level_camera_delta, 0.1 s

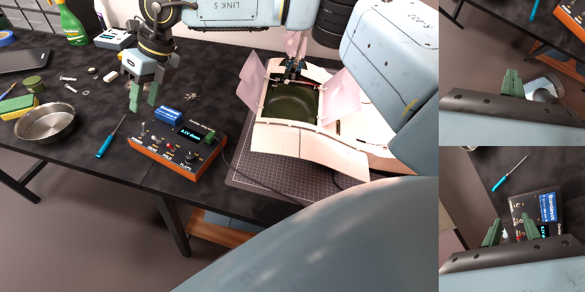R -174 326 398, -38 91 -16, 48 34 81, 43. L -358 321 137, -6 90 42, 100 9 -5, 0. Camera 1320, 0 77 64, 100 0 0

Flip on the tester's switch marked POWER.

R507476494500500500517 L500500500500500500505
